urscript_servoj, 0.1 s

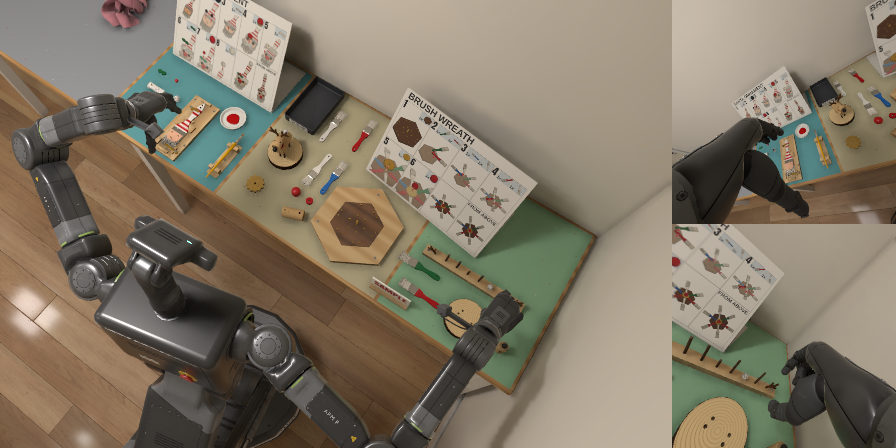R joints 105 116 -84 99 83 -45 7, 363 -684 146, 30 -13 -95, 87 -36 33, 27, tips 15 18 124, 15 76 125, 6 44 74, -10 40 66, -21 39 60. L joints 127 45 -59 107 -89 115 -120, 416 200 372, 0 0 -100, -100 0 0, 96, tips 15 12 123, 21 -106 124, 4 -106 125, -13 -107 122, -28 -104 102. Torso joints 180. Base. Camera -53 -425 1419, 35 14 -93, 37 -93 0
servoj([1.8371, 2.0319, -1.4711, 1.7339, 1.4410, -0.7905, 0.1306]) # right
rq_move(183) # right
set_thumb([0.015, 0.018, 0.124]) # right
set_index([0.015, 0.076, 0.125]) # right
set_middle([0.006, 0.044, 0.074]) # right
set_ring([-0.010, 0.040, 0.066]) # right
set_little([-0.021, 0.039, 0.060]) # right
servoj([2.2229, 0.7937, -1.0297, 1.8760, -1.5557, 2.0086, -2.0880]) # left
rq_move(0) # left
set_thumb([0.015, 0.012, 0.123]) # left
set_index([0.021, -0.106, 0.124]) # left
set_middle([0.004, -0.106, 0.125]) # left
set_ring([-0.013, -0.107, 0.122]) # left
set_little([-0.028, -0.104, 0.102]) # left
set_torso([0.180])
set_base([0.000, 0.000, 0.0000])

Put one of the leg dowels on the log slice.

servoj([1.8360, 1.9949, -1.4648, 1.6906, 1.5096, -0.8163, 0.0328]) # right
rq_move(217) # right
set_thumb([0.015, 0.026, 0.124]) # right
set_index([0.015, 0.064, 0.125]) # right
set_base([0.000, 0.000, -0.0002])
